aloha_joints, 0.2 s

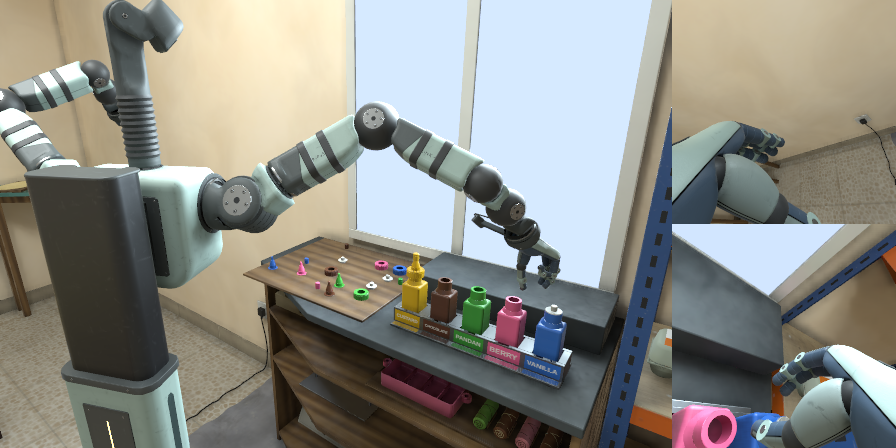R joints 153 50 -88 75 -38 -11 1, 198 -779 182, 0 0 -100, 52 -85 0, 35, tips 12 15 104, 20 64 105, 6 63 105, -9 34 55. L joints 170 53 47 109 81 -17 -35, 441 329 394, 0 0 -100, -99 -17 0, 81, tips 13 10 103, 18 -89 104, 3 -89 105, -11 -90 102. Torso joints 702. Base. Camera -691 -614 593, 91 26 -32, 27 -96 -2
[2.959, 0.930, 0.826, 1.899, 1.413, -0.292, -0.612, 1.00, 0.013, 0.010, 0.103, 0.018, -0.089, 0.104, 0.003, -0.089, 0.105, -0.011, -0.090, 0.102, 2.674, 0.872, -1.530, 1.303, -0.667, -0.186, 0.013, 0.44, 0.012, 0.015, 0.104, 0.020, 0.064, 0.105, 0.006, 0.063, 0.105, -0.009, 0.034, 0.055, 0.702, 0.000, 0.000, 0.000]

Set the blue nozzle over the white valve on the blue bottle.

[2.962, 0.930, 0.827, 1.901, 1.415, -0.294, -0.611, 1.00, 0.013, 0.010, 0.103, 0.018, -0.089, 0.104, 0.003, -0.089, 0.105, -0.011, -0.090, 0.102, 2.592, 0.729, -1.431, 1.494, -0.631, -0.107, 0.016, 0.46, 0.012, 0.014, 0.104, 0.020, 0.064, 0.105, 0.006, 0.064, 0.105, -0.009, 0.034, 0.055, 0.702, 0.000, 0.000, 0.000]
